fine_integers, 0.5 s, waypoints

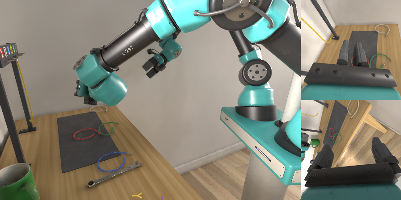R 544 -356 203, 77 19 -60, -24 -79 -56, 94. L 802 -1 203, 64 -73 -25, -76 -53 -39, 16. Camera 602 651 397, -7 -94 -34, -100 7 -1
54415,-35621,20292,-23911,6509,-10772,9400,80239,-106,20293,18510,-13529,17311,1560

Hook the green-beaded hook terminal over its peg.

54424,-35619,20296,-23915,6513,-10774,9400,72034,153,9281,17922,-15975,10091,1561
